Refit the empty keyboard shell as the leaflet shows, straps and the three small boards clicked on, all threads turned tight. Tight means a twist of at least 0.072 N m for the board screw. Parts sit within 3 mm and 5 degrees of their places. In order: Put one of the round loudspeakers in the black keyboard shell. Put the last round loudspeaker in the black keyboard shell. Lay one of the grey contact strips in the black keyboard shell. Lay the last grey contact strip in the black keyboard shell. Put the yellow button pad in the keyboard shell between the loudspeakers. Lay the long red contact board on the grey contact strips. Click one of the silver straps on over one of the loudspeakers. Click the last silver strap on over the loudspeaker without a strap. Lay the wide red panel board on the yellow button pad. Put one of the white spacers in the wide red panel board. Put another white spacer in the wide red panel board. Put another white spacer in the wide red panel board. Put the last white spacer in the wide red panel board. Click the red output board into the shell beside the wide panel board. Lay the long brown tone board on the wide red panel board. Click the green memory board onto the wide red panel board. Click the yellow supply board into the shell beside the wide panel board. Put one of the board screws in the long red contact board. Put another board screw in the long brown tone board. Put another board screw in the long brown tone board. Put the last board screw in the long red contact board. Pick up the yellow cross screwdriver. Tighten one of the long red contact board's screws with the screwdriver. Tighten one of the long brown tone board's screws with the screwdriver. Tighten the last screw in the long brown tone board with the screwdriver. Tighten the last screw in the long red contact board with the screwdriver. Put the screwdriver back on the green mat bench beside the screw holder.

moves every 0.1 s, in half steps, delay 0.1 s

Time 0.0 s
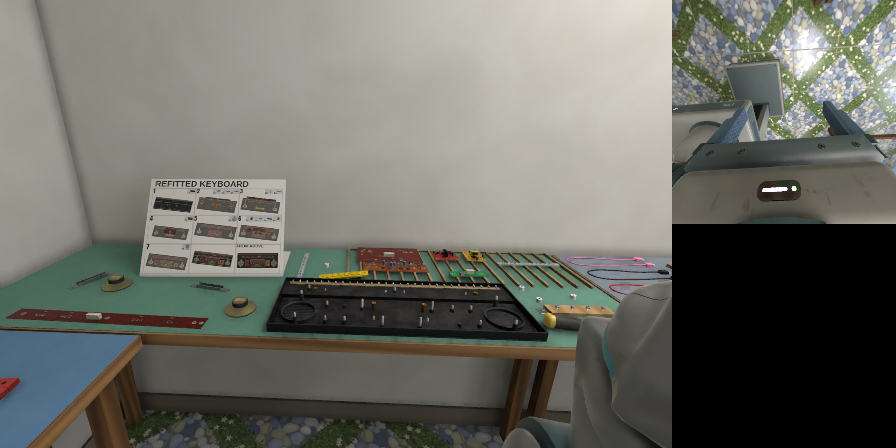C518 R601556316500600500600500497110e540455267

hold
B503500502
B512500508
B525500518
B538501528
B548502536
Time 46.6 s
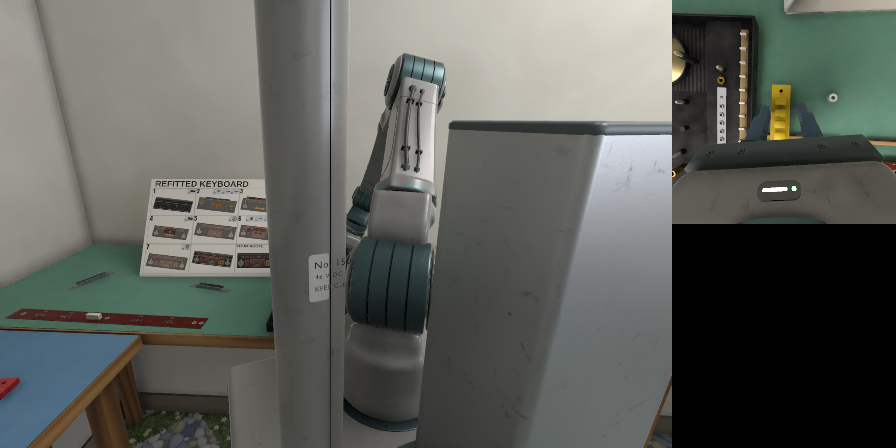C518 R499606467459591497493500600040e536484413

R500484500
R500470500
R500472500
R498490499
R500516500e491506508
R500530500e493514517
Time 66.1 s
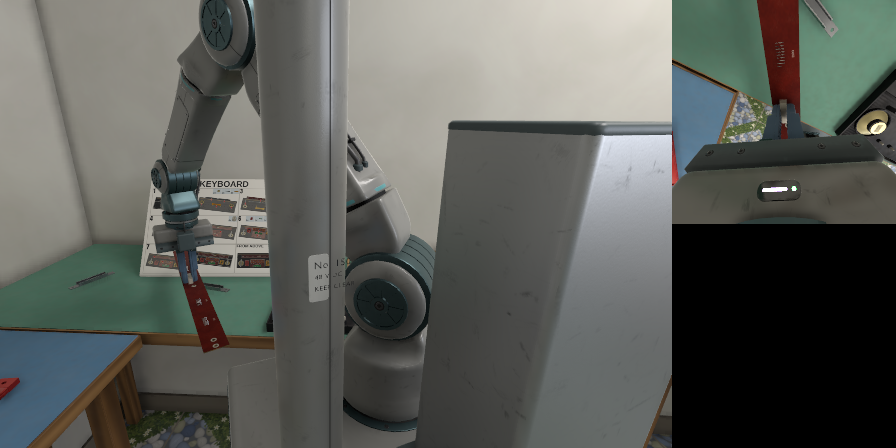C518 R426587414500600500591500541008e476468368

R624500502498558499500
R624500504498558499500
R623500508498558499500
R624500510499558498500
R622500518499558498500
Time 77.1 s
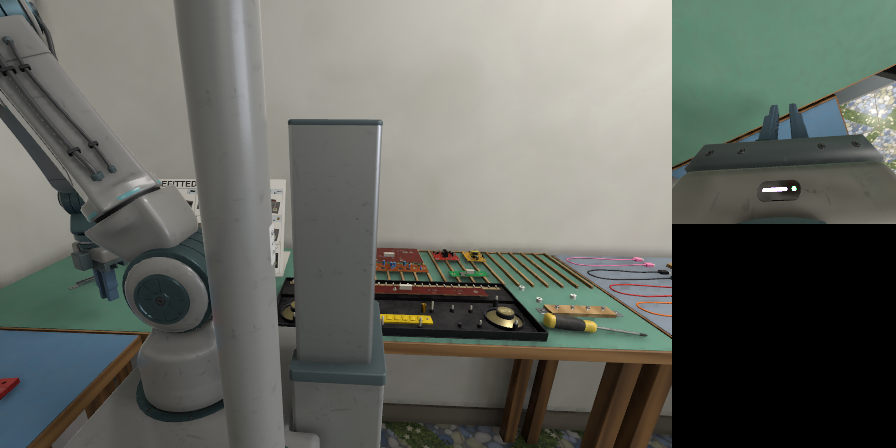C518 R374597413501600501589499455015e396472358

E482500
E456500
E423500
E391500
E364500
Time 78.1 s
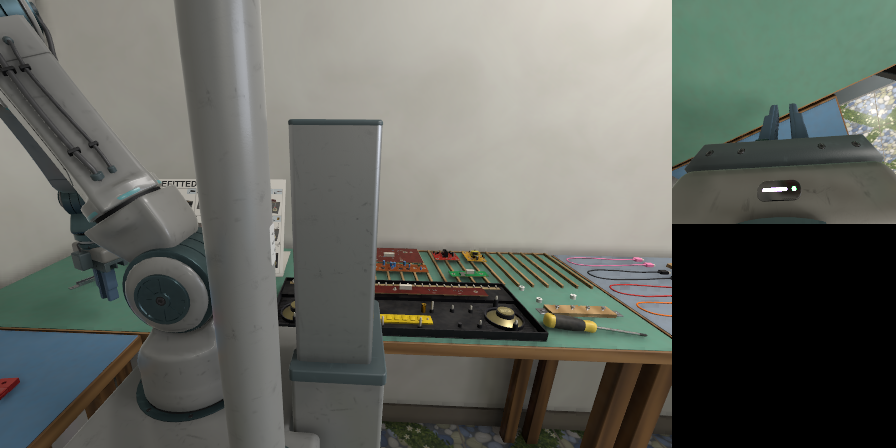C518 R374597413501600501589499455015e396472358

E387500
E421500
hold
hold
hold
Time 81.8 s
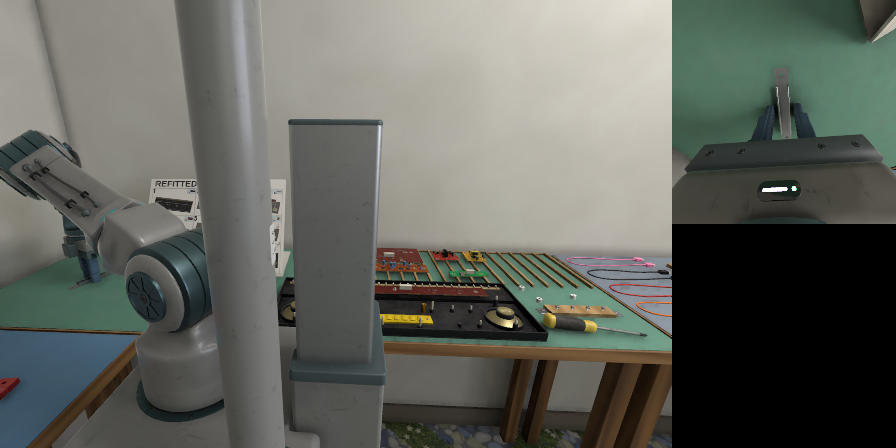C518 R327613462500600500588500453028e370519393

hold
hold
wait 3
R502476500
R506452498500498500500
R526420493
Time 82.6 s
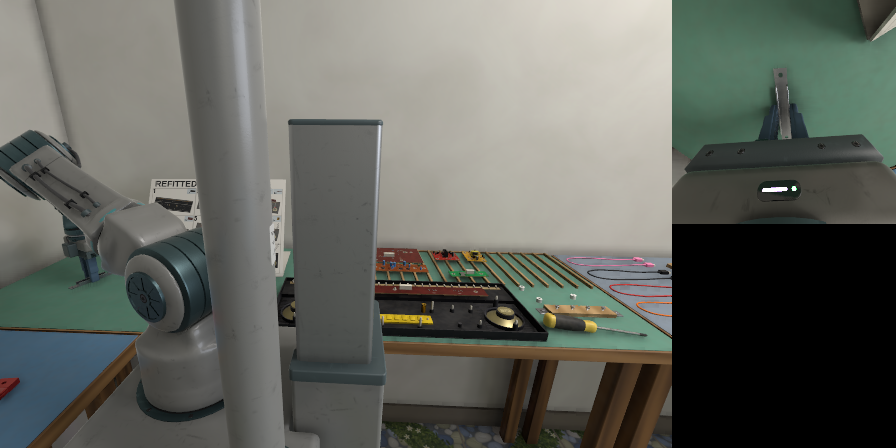C518 R327610462500600500588500452015e371516392

R551410484500496500500e523418467
R585422477500494500500e534402457
R609450470498490500500e542404458
R627478467498490500500
R631492465500490500500
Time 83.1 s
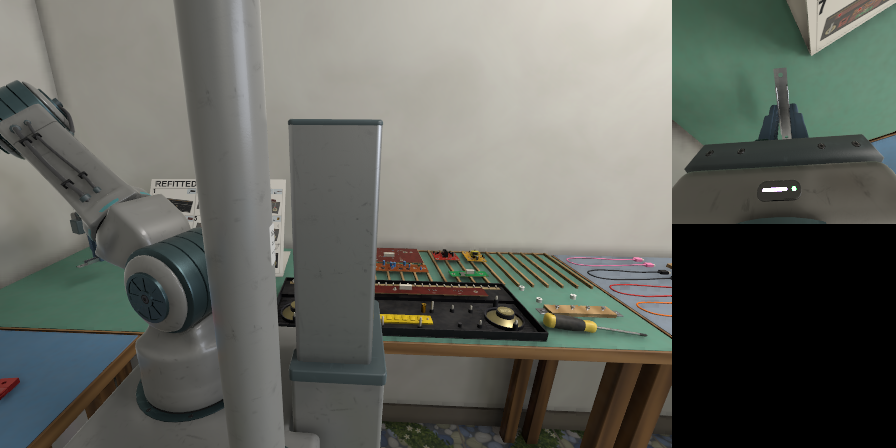C518 R345593457499600500590501457015e380494383

R633500463500490498500
R633502463500488498500
R635502465500488498500
R633502465500490500500
R633500463500490500500
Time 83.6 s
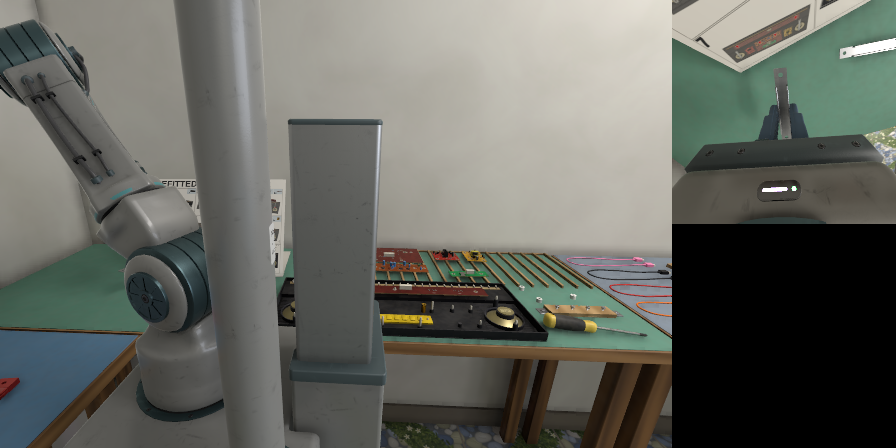C518 R379593447499600500594501466015e396477379

R633500465500490498500
R633500465500490498500
R631502465498490498500
R633502465500490500500
R633502465500490500500
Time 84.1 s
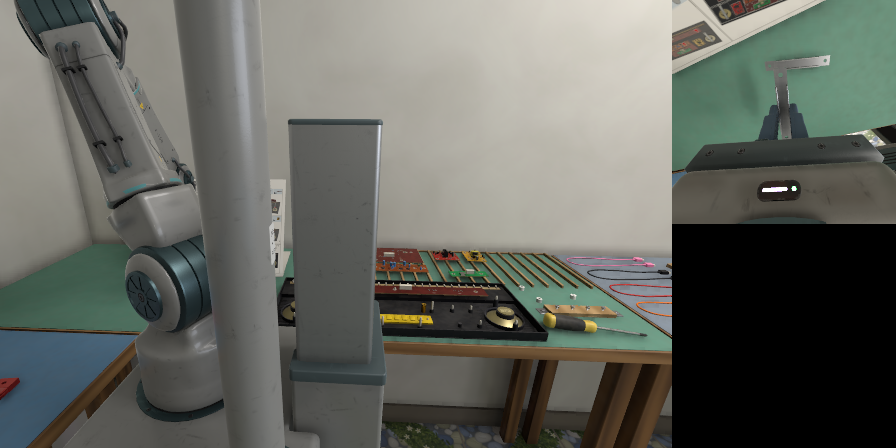C518 R412593438500600500597500475015e414466379

R635500463500490498500
R633500465500490498500
R633500465500490498500
R633500465500488498500
R633502465500488498500
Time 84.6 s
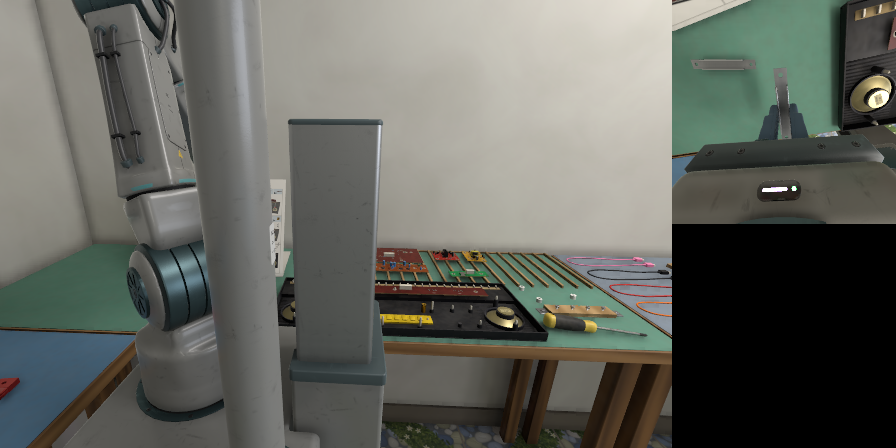C518 R445593428500600500599500483015e432461379

R631504465500490500500
R627514467500490500500
R615524471500492498500
R583536479500494498500
R550538488500496498500
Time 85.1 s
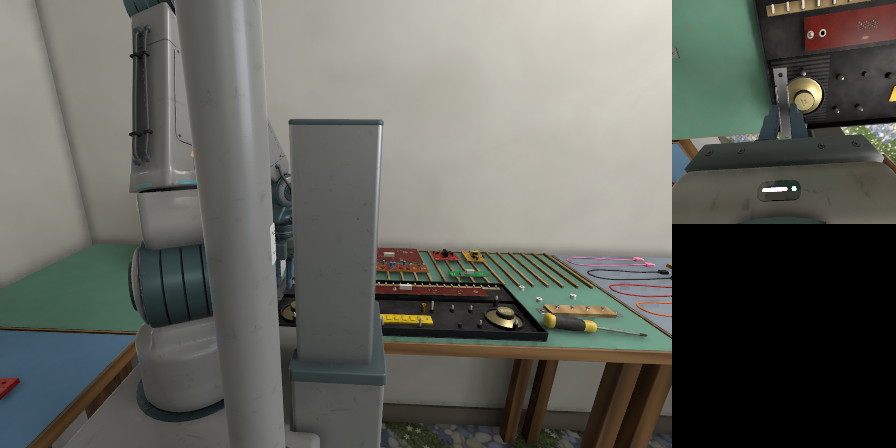C518 R475596419500600500600500492015e445462386

R520526495
hold
R500502500
hold
R500500500
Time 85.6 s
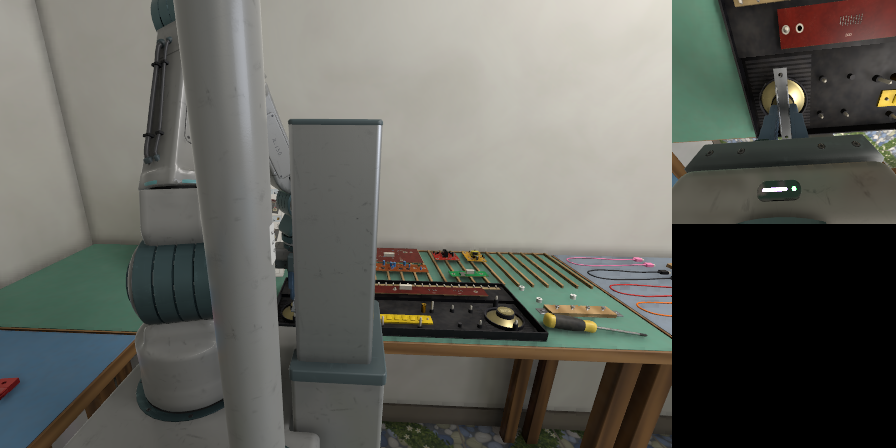C518 R480600418500600499600500493015e447464390

R498502500
R498510498500498498500
R498520498
R498526498
R500528500502500500500
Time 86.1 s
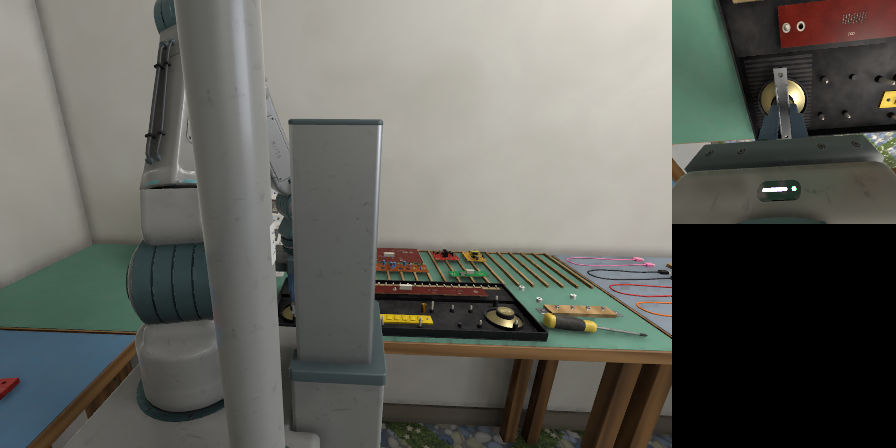C518 R479603418501600499600499494015e448465393

R500526500
R500530502
hold
R500500502500500500500
hold
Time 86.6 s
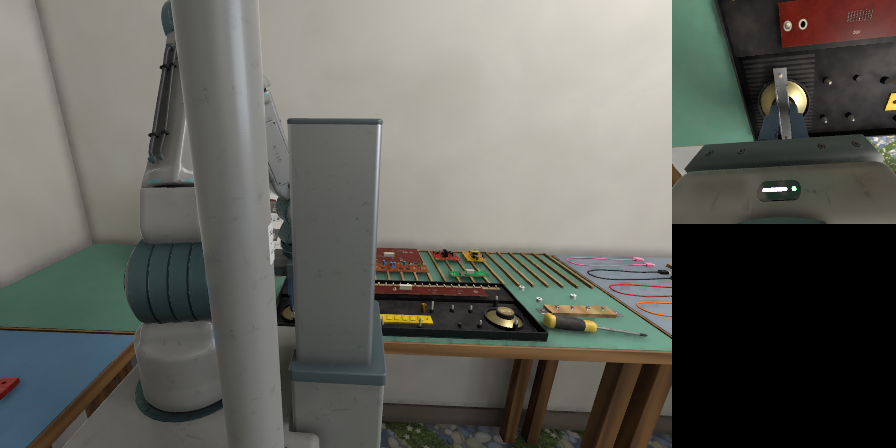C518 R479604418501600500600499494015e449465393

hold
R502500500
hold
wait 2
R504498498
R504496498498498500500
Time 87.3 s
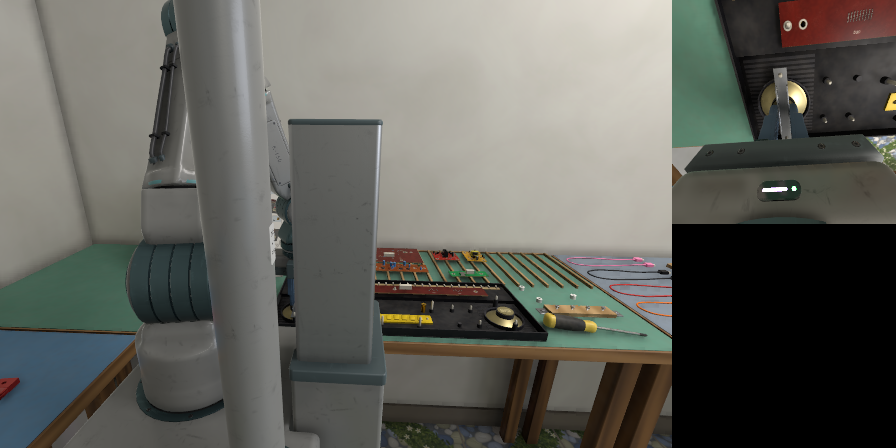C518 R479604418500600500600500494015e449465393

hold
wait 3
R502498500
R502500500498500500510
R502500500498500500507
hold
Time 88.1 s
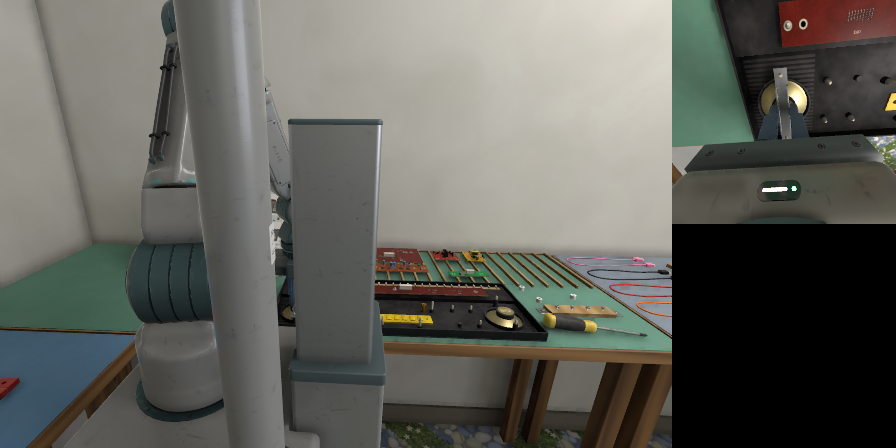C518 R479604418500600500600500494022e449466394

hold
hold
hold
R498480500500498500500
R490462502500494500500
R461452518502476500500
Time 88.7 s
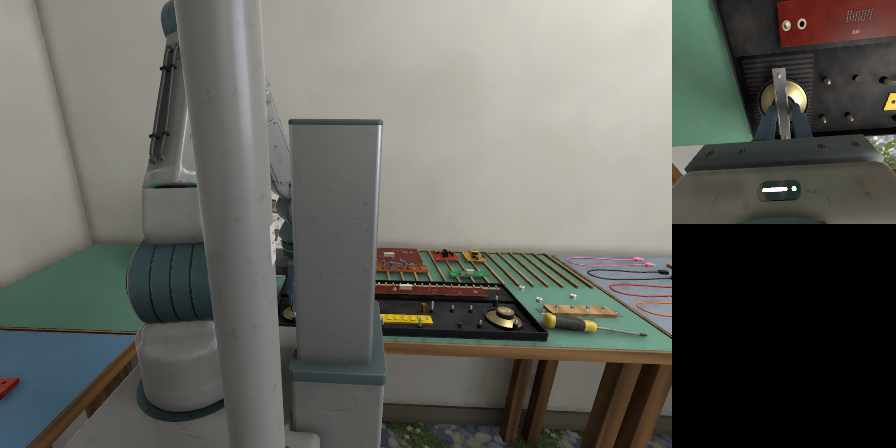C518 R479602418500600499600500495022e447464390

R425460535500456500506
R398472550500440498500
R388486555500432498500
R386496557500430500500
R386500557500430502500
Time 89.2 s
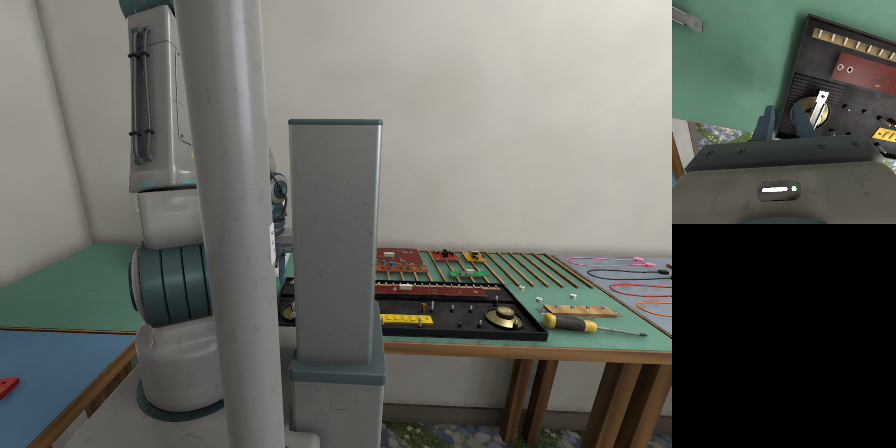C518 R458595428501600500592499538028e437462384

R384500557500432502500
R384500557500432500500
R386504557500432500500
R392512554500434502500
R402530548500440502500
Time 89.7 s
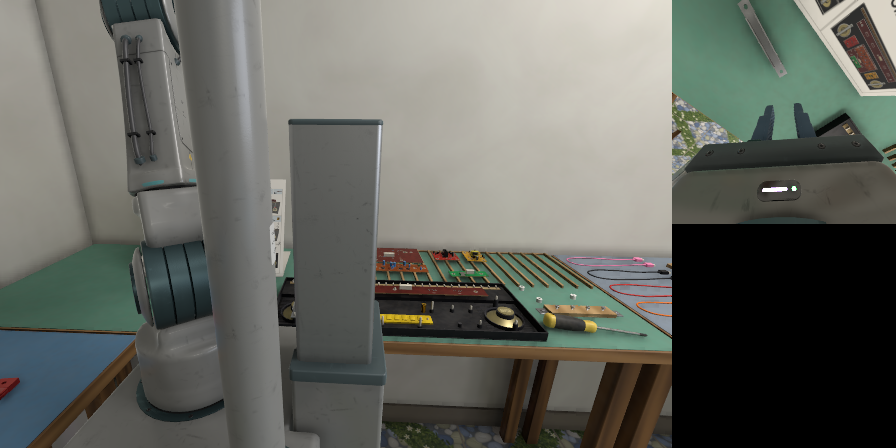C518 R430595443501600500555500584028e427467390

R418546541502450502500
R445554528502468500500
R475548515500486500500
R494530504500496500500
hold
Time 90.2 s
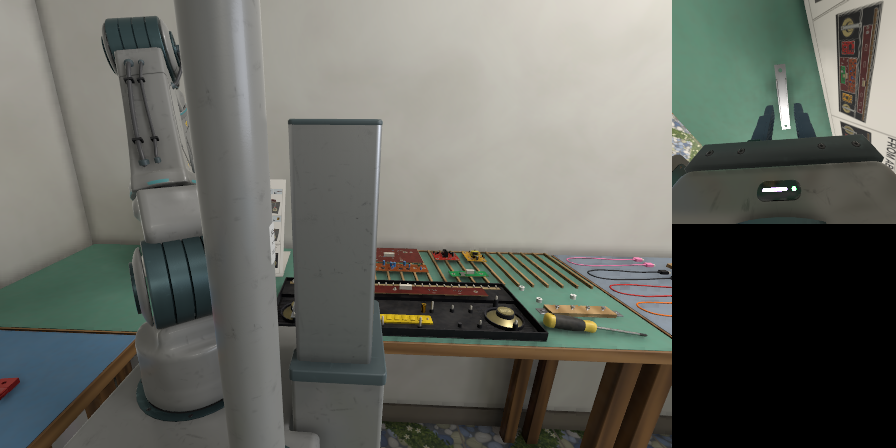C518 R415606451501600499526501596028e420475400

hold
hold
hold
R500510500
R500520498502500502500
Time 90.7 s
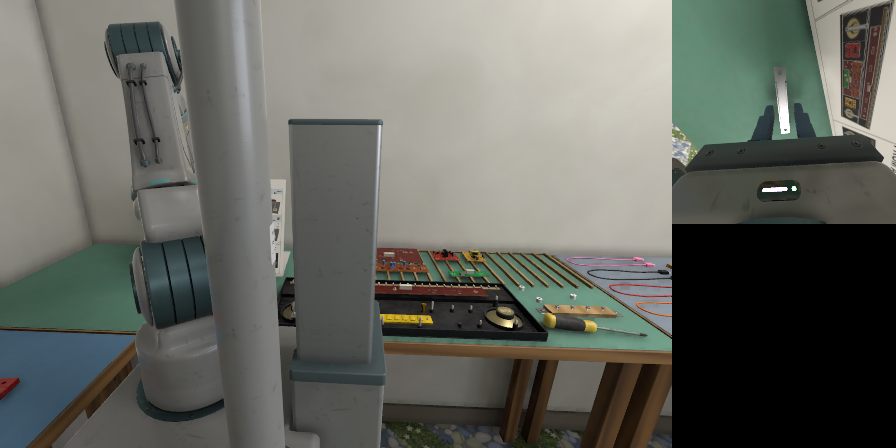C518 R415607451500600500526500596028e420475401

R500526498
R502524498
hold
R500506500
hold
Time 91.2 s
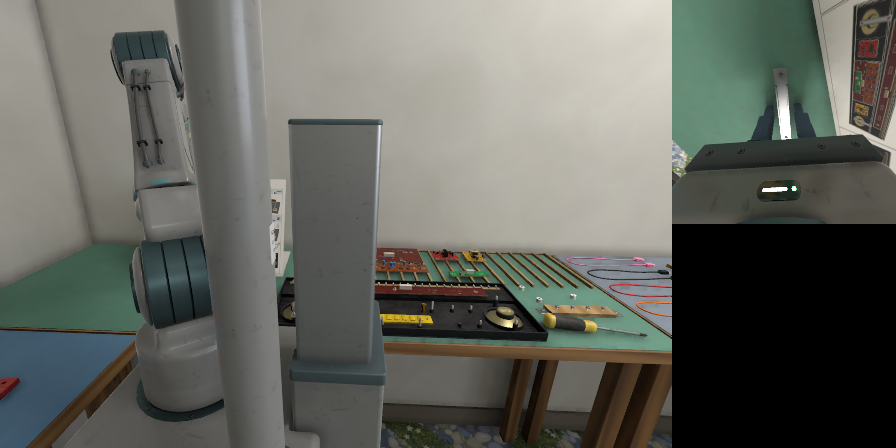C518 R415612450500600501526500597028e420477404

R500500500500502500472
hold
R500500500500500500500
hold
hold
hold
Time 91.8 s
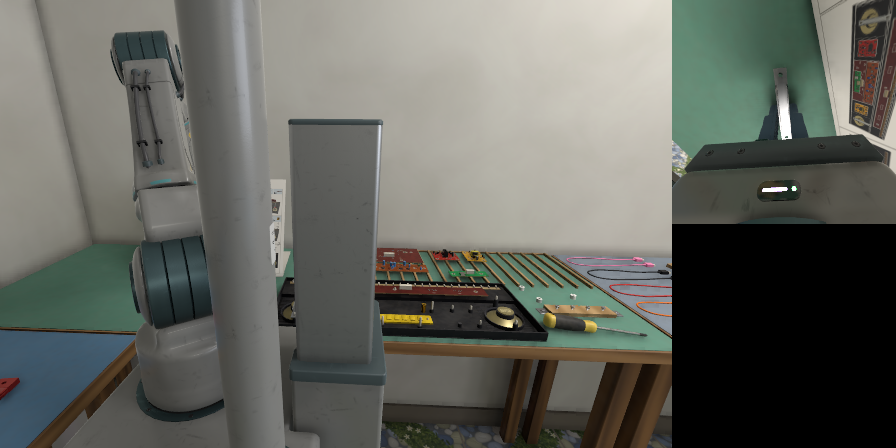C518 R415612450500600500527500596015e420477404

R500482500
R498460496
R493434476
R486424451
R477436421e505448414
R468462399e501458418
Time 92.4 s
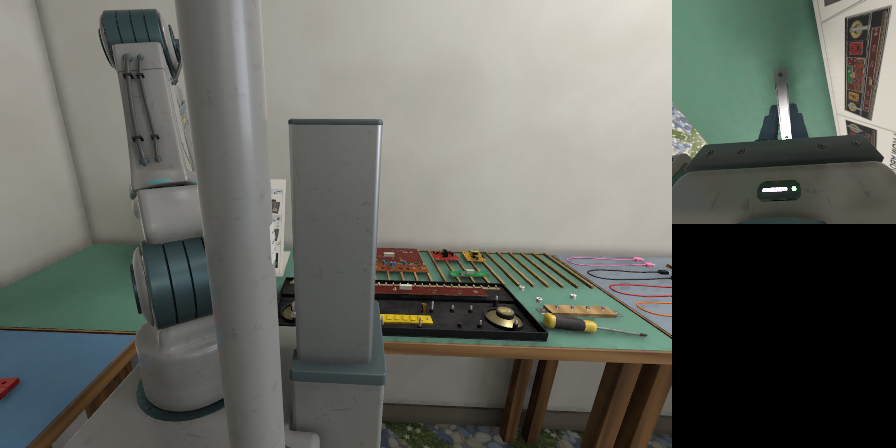C518 R413599444499600501527499596015e422467389

R463486389
R466498393498500500500
R475504415
R482506443
R491504472
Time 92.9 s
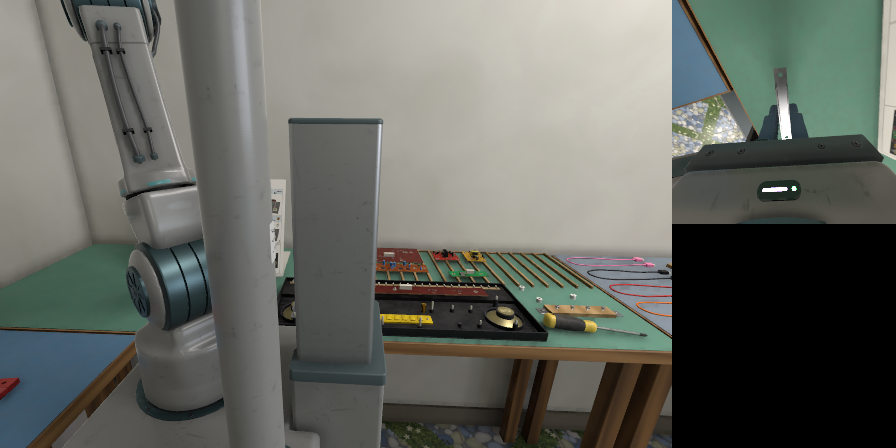C518 R405596420500600501526500596015e423462376

R496500490
hold
hold
hold
B497500500
B490500500
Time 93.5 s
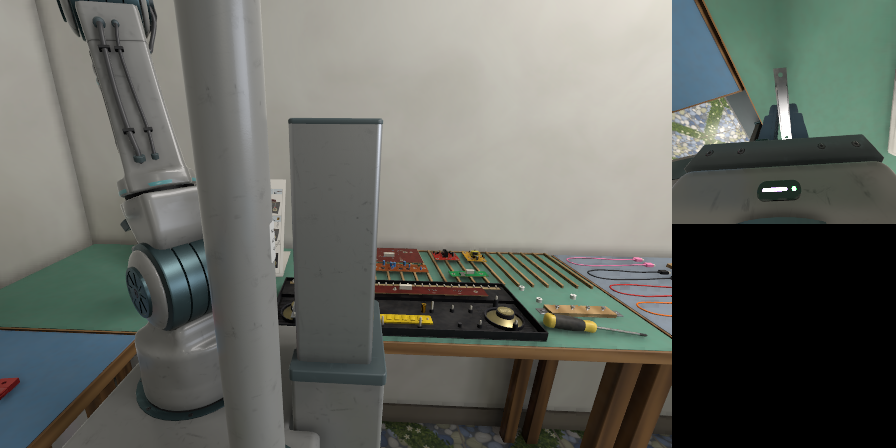C518 R404596418500600500527500596015e423462375

B478500500
B465500500
B454500500
B445500500
B438500500
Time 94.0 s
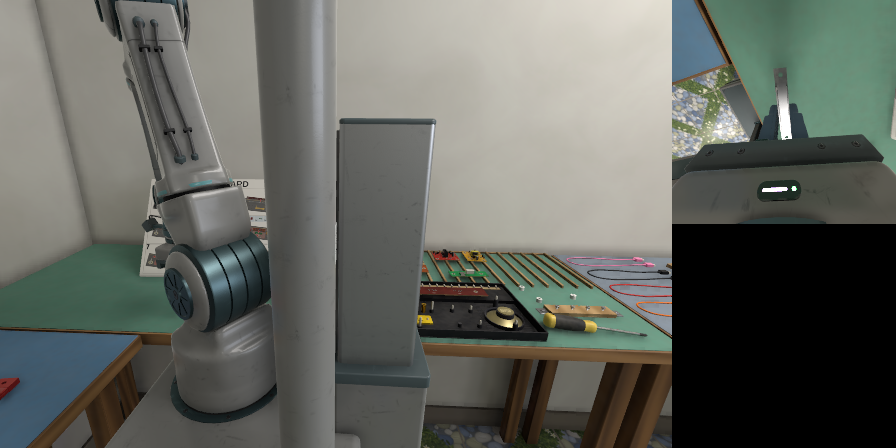C518 R422596417500600500527500596015e441462374

B432500499
B429500499
B428500499
B430500499
B434500499
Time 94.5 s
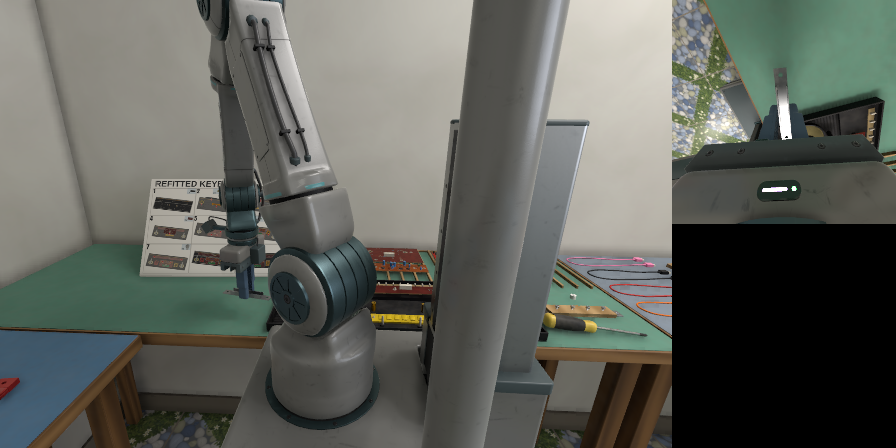C518 R458596414500600500527500596015e476462372

B440500499
B448500500
B457500500
B468500500
B480500500
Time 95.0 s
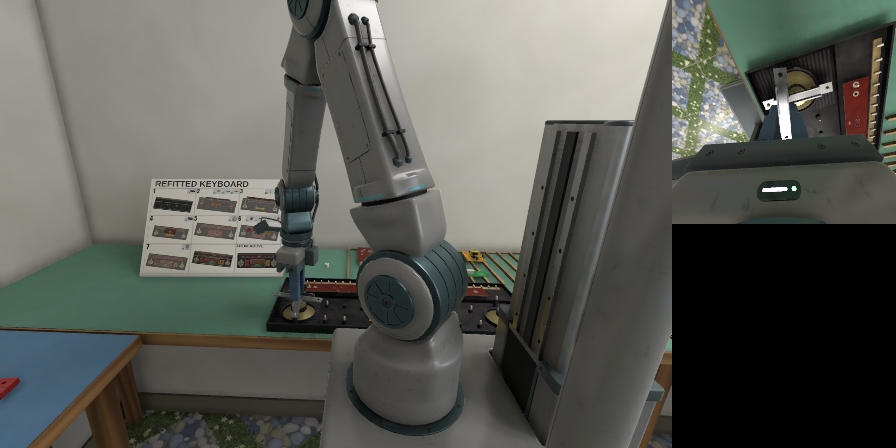C518 R483596413499600500527500596015e501462370

B491500499
B495500493
B492500483
R502500500 B485500469
B479501456
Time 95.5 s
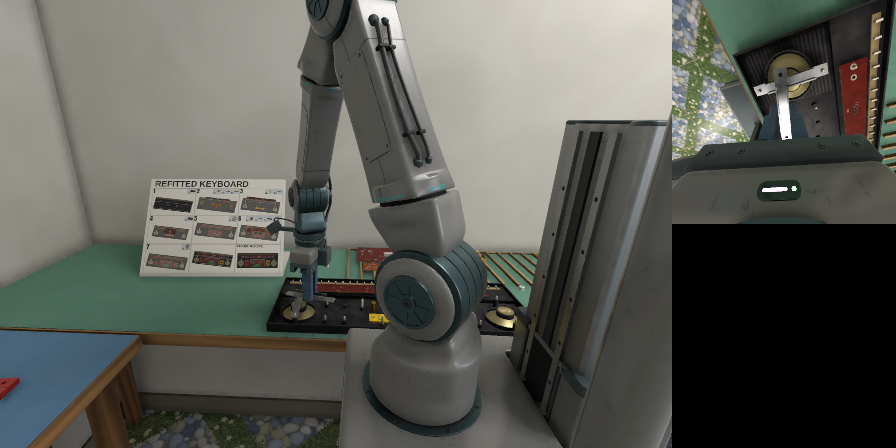C518 R490596415500600500531500595015e507462371

B473501445
R502500502 B468502436
B464502430
B461503422
B459503419
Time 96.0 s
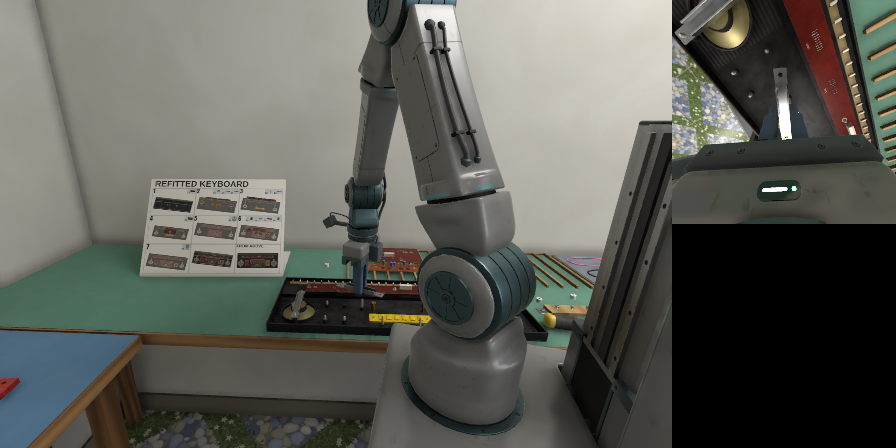C518 R524597422500600500551500586015e530462376

B457503415
B457504416
B458504416
B460503420
B462503427
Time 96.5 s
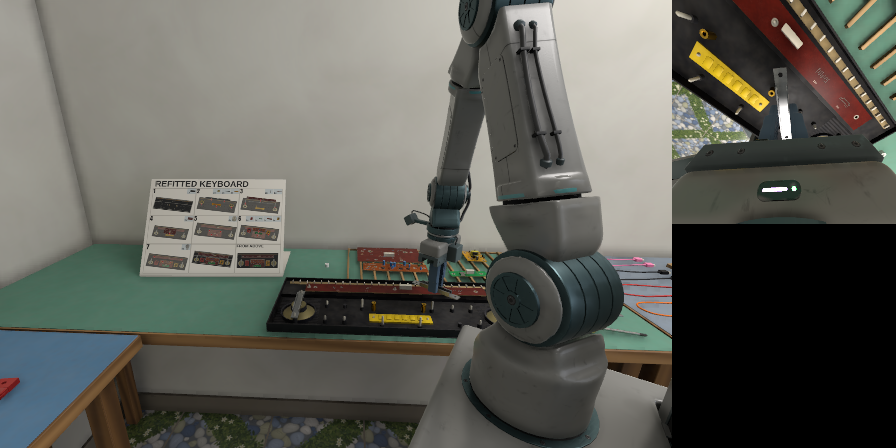C518 R569597420500600500574500567015e561462375

B465503433
B469502439
B475502451
B480501462
B486501473
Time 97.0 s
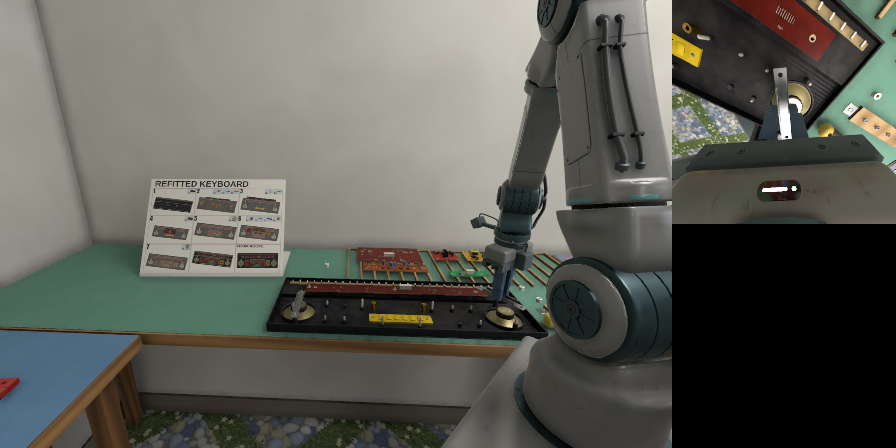C518 R598596411500600500586500551015e582462368

R497500500 B492501486
hold
hold
hold
hold
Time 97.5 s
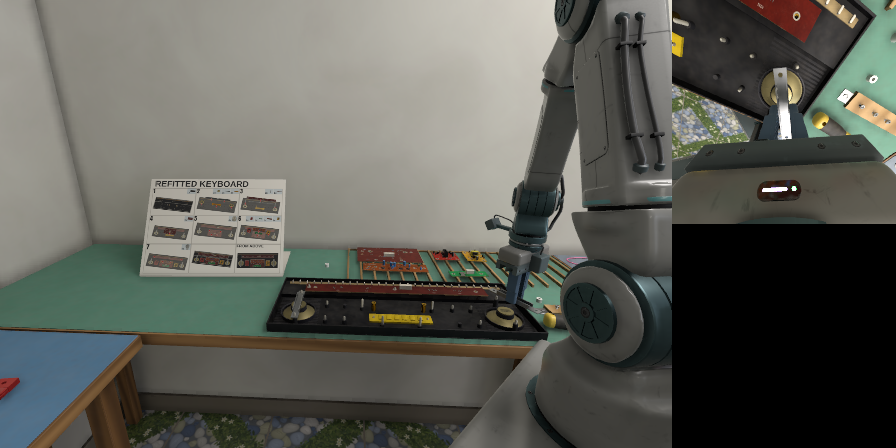C518 R601597410500600500587500549015e584462367

B500500500 E501500
E518500
E548500
E581500
E602500
E601500
